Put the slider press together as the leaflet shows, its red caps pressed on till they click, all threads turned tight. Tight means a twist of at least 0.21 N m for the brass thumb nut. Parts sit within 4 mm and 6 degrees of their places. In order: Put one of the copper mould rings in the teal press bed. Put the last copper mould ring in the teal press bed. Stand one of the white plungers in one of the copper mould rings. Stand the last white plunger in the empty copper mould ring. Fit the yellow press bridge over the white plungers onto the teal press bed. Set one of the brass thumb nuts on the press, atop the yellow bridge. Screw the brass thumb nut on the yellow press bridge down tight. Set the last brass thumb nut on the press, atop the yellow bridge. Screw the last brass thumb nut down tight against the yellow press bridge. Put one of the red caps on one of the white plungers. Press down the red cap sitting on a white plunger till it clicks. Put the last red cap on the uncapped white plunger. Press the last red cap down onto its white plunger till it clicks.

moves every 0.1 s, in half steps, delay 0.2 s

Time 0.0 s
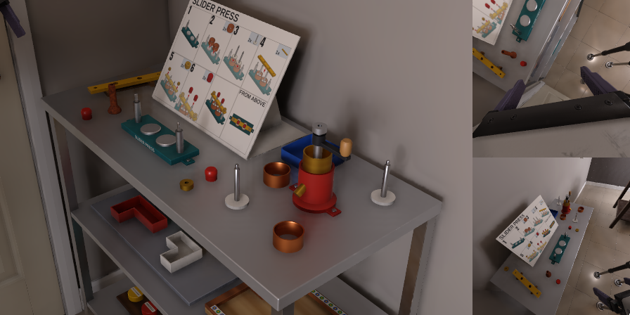C532 R370626568540591496482504402110e272613537

hold
B502498500
B506492500
B512484500
B518476500
B522470500
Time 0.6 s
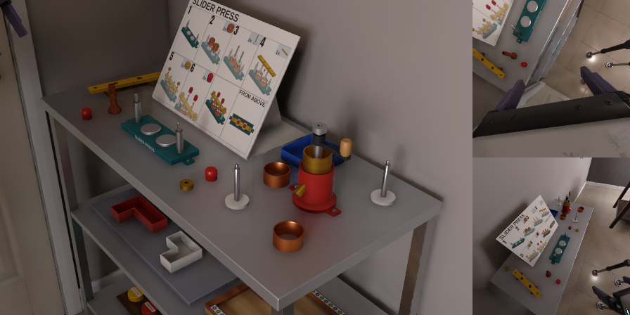C532 R374626568541591496482504402110e276613537

B526465500
B528462500
B530461500
B529462500
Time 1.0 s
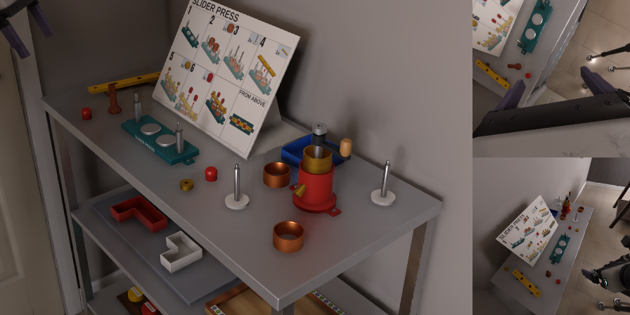C532 R392626568541591496482504402110e294613537

B527464500
B524468500
B520473500
B515480500
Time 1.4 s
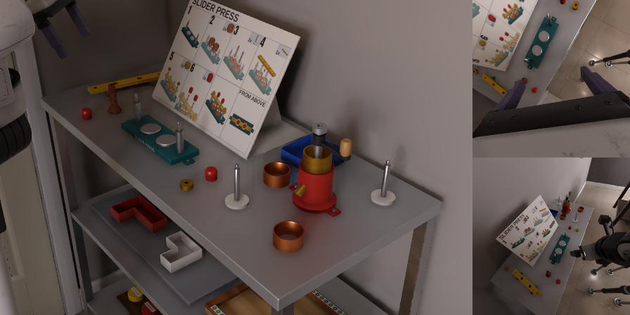C532 R412626568540591496482504402110e313613537

B509488500
hold
hold
hold
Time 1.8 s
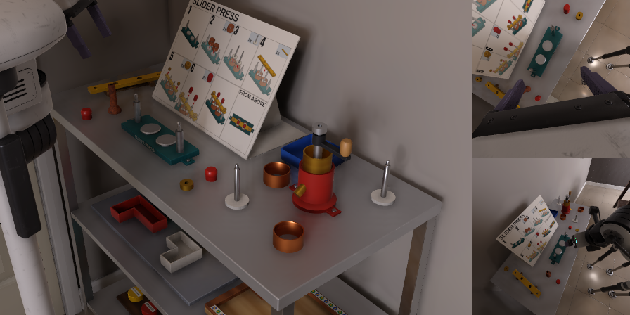C532 R420626568540591496482504402110e321613537

hold
hold
R528508475500500500468
R554518449499498502500
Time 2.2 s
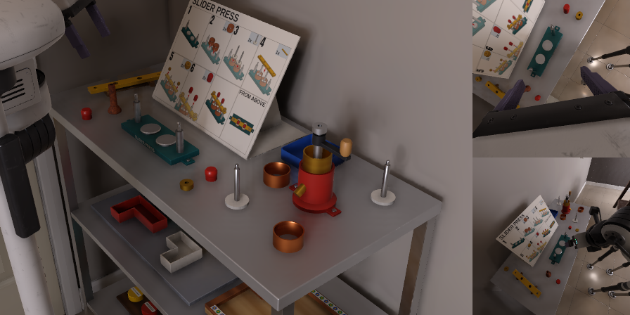C532 R419626568540591496482504402110e320613537

R572524432
R578526427499498502500
R581526426499496502500e542462534
R581526426e558480561
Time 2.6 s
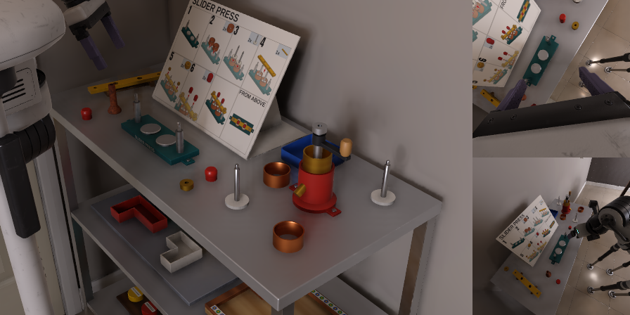C532 R433631555539592496483503401090e325606541

R581524426500496500500e575500586
R583524427499496502500e593500596
R583526427499496502500e612496591
R583526427499496502500e625496583
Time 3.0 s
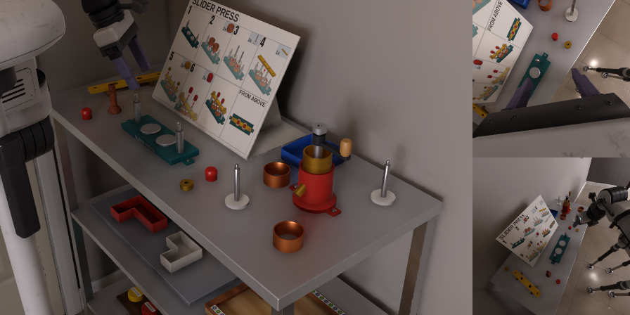C532 R450636539538592498486503401078e341603557

R583524427499496502500e640496574
R583522427499496502500e651500564
R583524427499496502500e659504548
R582524429499496502500e664514534
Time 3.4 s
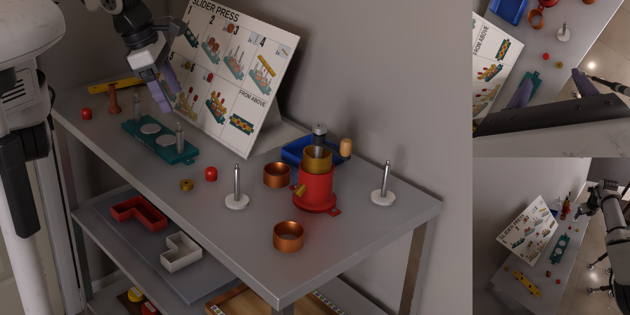C532 R468641524537593498489502401078e371602573

R583522427499496502500e668522520
R583524427499496502500e669534507
R583526427499496502500e655526488
R583526427500496500500e644522472
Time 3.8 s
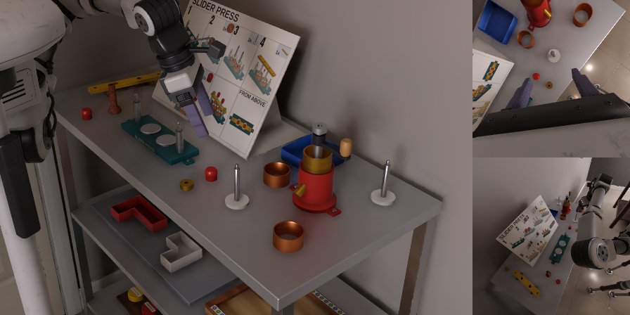C532 R486647508535594499492501400078e407606577

R583528427500496500500e631522463
R582532429497496501500e614512452
R580538431497496501500e597500446
R578542431e589504443
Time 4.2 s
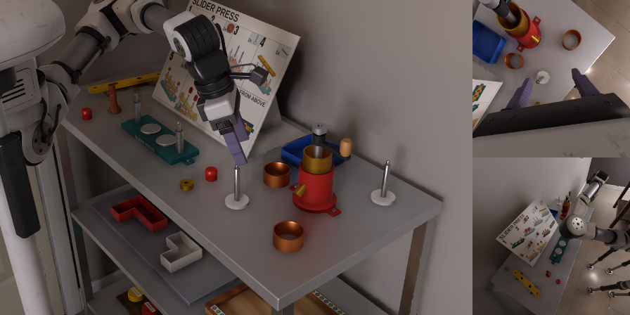C532 R504653492534594499496501400078e435610569

R572554437500498500500
R565564444
R545562463498498499500
R526552479
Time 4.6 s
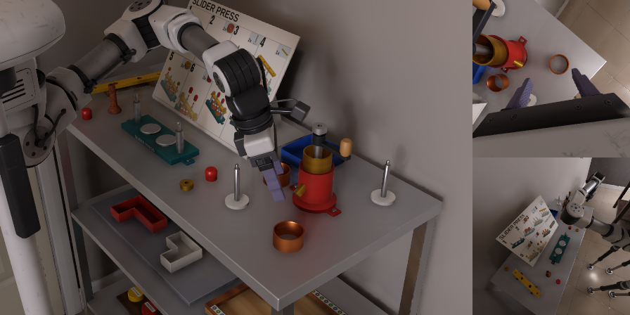C532 R519665478533594500498501400078e453612557

R510530492
R504510498500500500500
hold
hold
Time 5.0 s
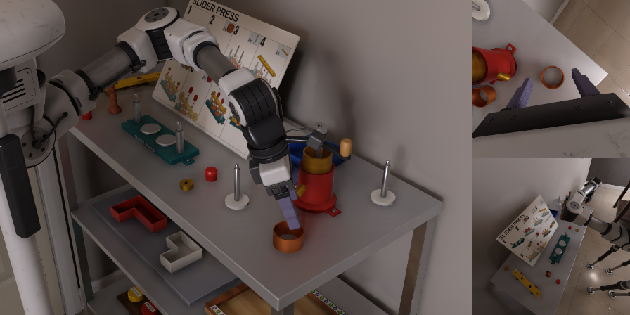C532 R523672475534594499498500400078e457615555

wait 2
R496520502
R492540505
R492552505
R496552502
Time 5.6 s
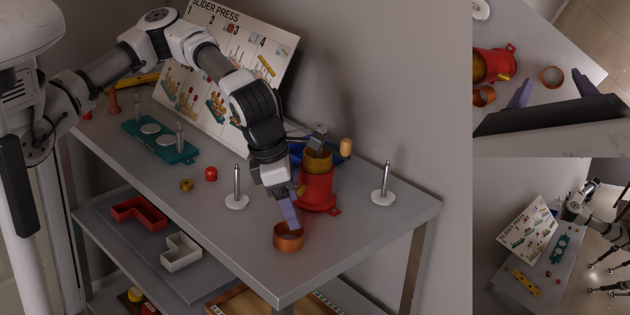C532 R522675476533594500498500400078e457617555

R500548500
R500540500
R500522500
R498508499
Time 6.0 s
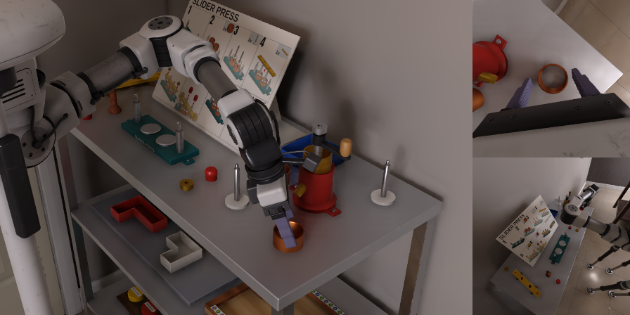C532 R522685476534594500498500400078e458621556

hold
R500500500500500500460
R502500501500500500460
R500500500500500500460
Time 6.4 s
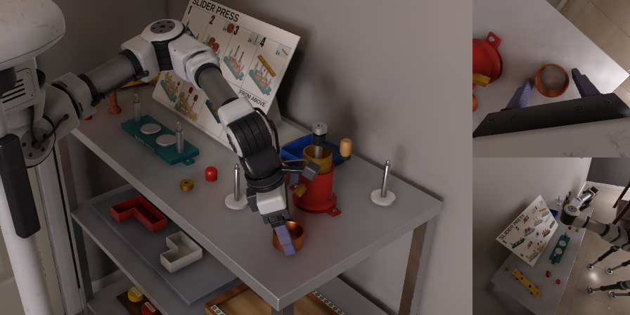C532 R521687476534594500498500400078e458622556

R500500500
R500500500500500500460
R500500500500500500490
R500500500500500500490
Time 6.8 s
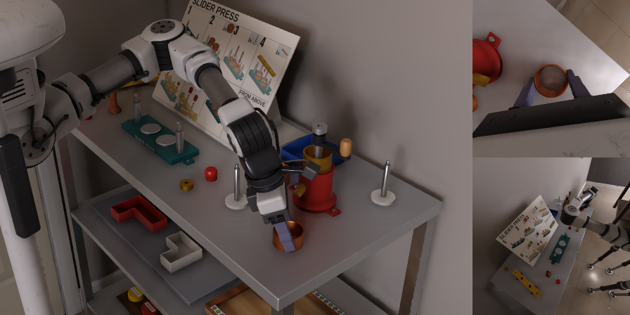C532 R521687476534594500498500400058e458622556

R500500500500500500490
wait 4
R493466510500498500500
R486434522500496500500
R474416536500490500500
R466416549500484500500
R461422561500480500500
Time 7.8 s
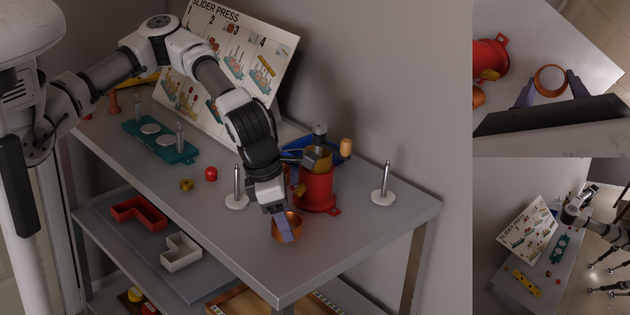C532 R519678479534594500500500400059e453616559

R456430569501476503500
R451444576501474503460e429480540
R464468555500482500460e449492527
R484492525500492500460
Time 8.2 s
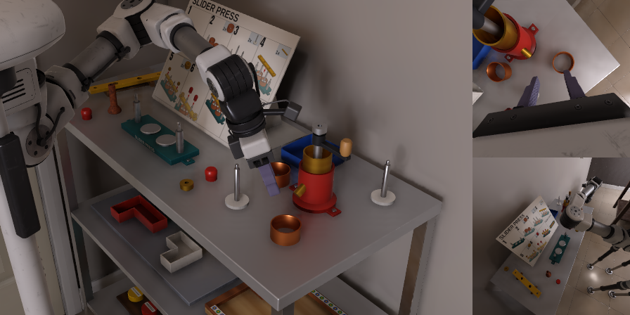C532 R510662492533594505516500401048e439609567

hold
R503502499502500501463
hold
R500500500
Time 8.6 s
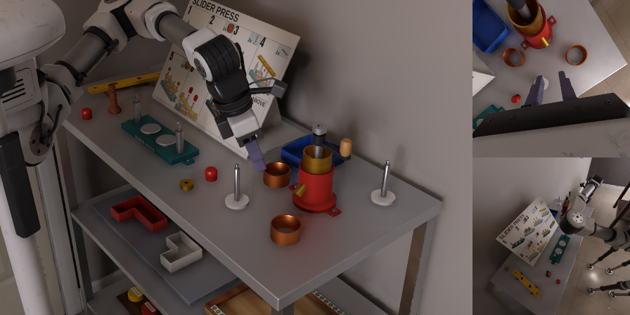C532 R507660498533594507522500402015e436608568

R502502497500500500540
R517510480500500500540
R534520462500500500540
R546532447500502500540
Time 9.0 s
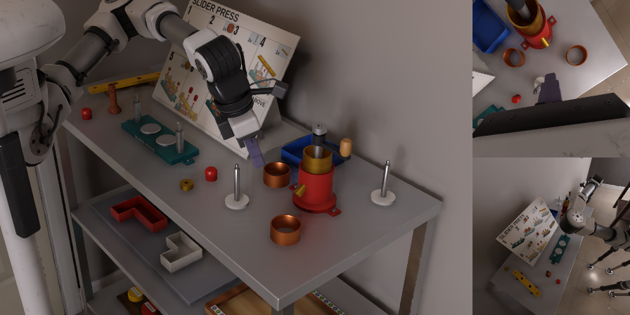C532 R508660497533594508522500402000e438608567

R548540440500502500540
R542548446500502500540
R533554457498502499540
R519550474498500499540
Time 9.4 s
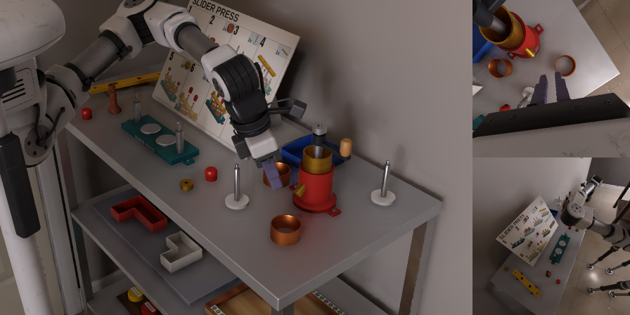C532 R517667486532594507521501402031e452610558

R507538490
R501520498
R500506500
hold
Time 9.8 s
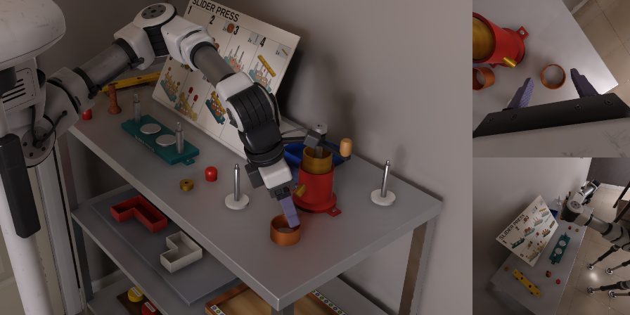C532 R521677481532594507521500402078e456614556

R500500500
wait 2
R498522499
R498544499
R498550499
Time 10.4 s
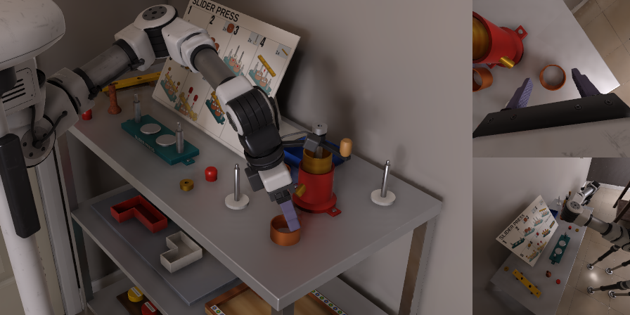C532 R521678481533594507521500402078e456615556

R498540499
R500524500
hold
R500500500
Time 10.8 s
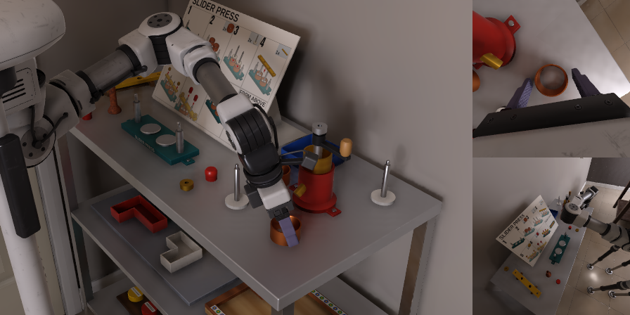C532 R520687481533594507521500402078e457619556

R500498500500500500460
R500500500500500500460
R500500500500500500460
hold
hold
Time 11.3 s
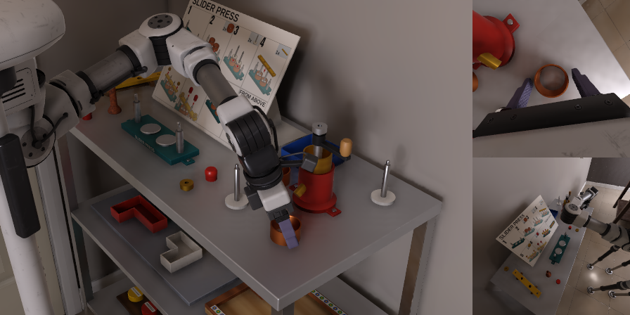C532 R520687481533594507521500402078e457619556

R500500500500500500460
R500500500500500500490
R500500500500500500490
R500500500500500500490
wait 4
R482472505
R461444513500496500500
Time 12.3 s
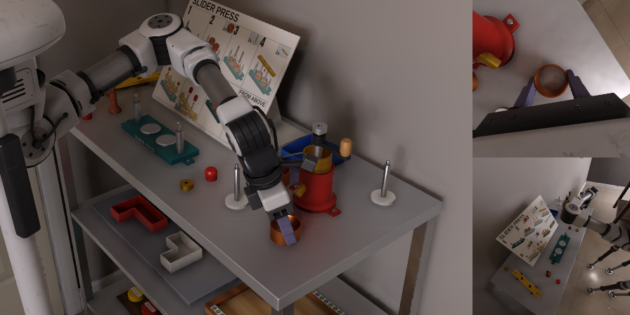C532 R520687481533594507521500402058e457619556

R435434523500490500500
R418442528500488500500
R409450539502484501500e441492543
R408454547502482501500e441514548
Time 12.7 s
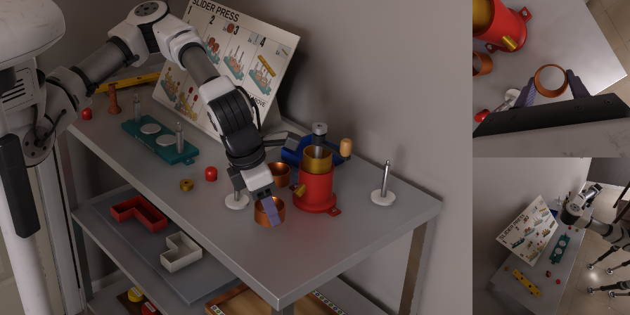C532 R508675485533594508526499403058e448611561

R414462559502480501500e427508551
R417470570501478503500e412500548
R420478577501476503500e399498547
R424482582500474500500e389502543
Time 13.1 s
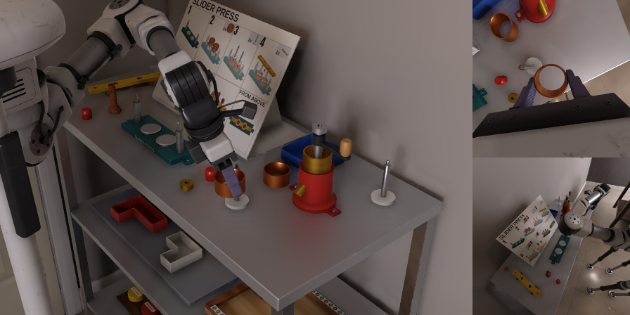C532 R489667497531594513540500408058e432612572

R428484587500474500500e382512538
R431486589500474500500e370504528
R433490593502474501500e362502518
R435492594502472501500
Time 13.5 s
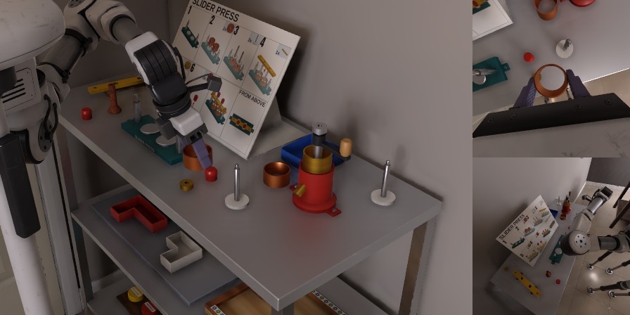C532 R474663515528594518556499417058e407614580

R439492594499474502500
R443494596499474502500
R441498595500474500500
R439500594503476499500
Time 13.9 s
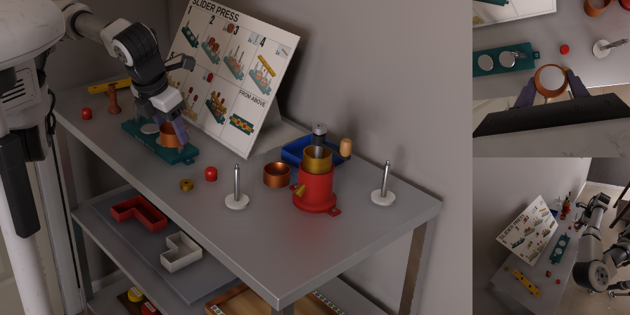C532 R461662536523594523571500430058e378619581

R443504596502478501500
R451508599500478500500e404530464
R461518601500480500500e422528466
R468526601502482501500
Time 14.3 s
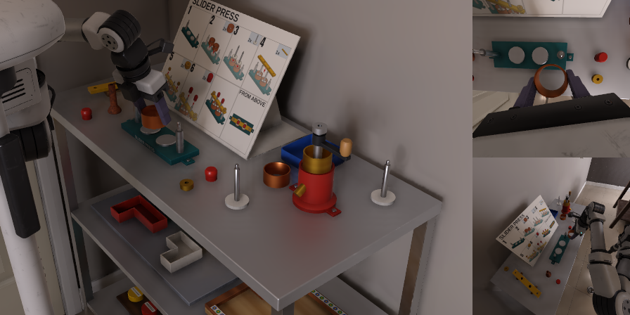C532 R448663557519594527582500443058e355627575

R479536599503484499500
R486544591501486498500
R493550562
R498546532
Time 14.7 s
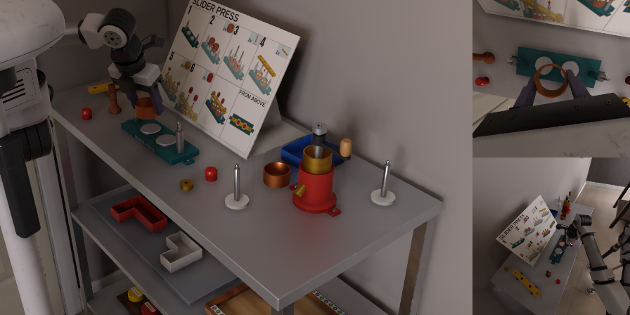C532 R443670578516594529588500453058e345634570

R502528511
R501510503
R501500498500498500500
hold
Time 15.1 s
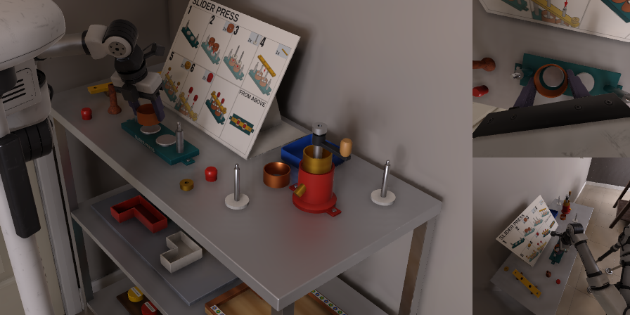C532 R442677582515594530589500454058e344638569

R500498500500500500500
R500500500
hold
hold
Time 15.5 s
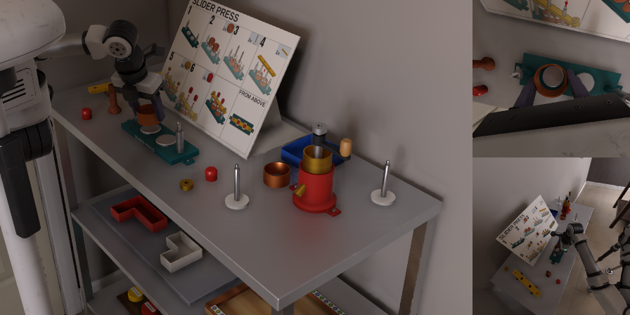C532 R442677582515594530589500454058e344638569

hold
R501506498
R501512498
R501518498
R500520500
R500520500
